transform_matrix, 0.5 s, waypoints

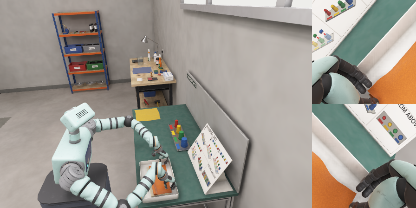R 599 -135 48, -13 0 -99, 99 0 -13, 19, tips 12 24 105, 18 55 106, 3 56 106. L 594 96 48, -19 0 -98, -98 0 19, 19, tips 13 -24 105, 18 -55 106, 3 -55 105. Base. Camera 457 -1069 1131, 8 89 -45, 99 -11 -4
right matrix: -0.002 0.992 -0.129 0.599 1.000 0.002 0.002 -0.135 0.002 -0.129 -0.992 0.048; gripper: 0.019; thumb: 0.012 0.024 0.105; index: 0.018 0.055 0.106; middle: 0.003 0.056 0.106
left matrix: 0.000 -0.981 -0.195 0.594 -1.000 -0.001 0.003 0.096 -0.003 0.195 -0.981 0.048; gripper: 0.019; thumb: 0.013 -0.024 0.105; index: 0.018 -0.055 0.106; middle: 0.003 -0.055 0.105
base: 0.000 0.000 0.000

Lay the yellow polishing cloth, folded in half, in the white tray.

right matrix: -0.001 0.995 -0.100 0.591 1.000 0.001 -0.001 -0.145 -0.001 -0.100 -0.995 0.117; thumb: 0.013 0.023 0.104; index: 0.017 0.055 0.105
left matrix: 0.000 -0.995 -0.098 0.587 -1.000 0.000 0.003 0.105 -0.003 0.098 -0.995 0.117; gripper: 0.018; thumb: 0.013 -0.023 0.104; middle: 0.003 -0.056 0.105
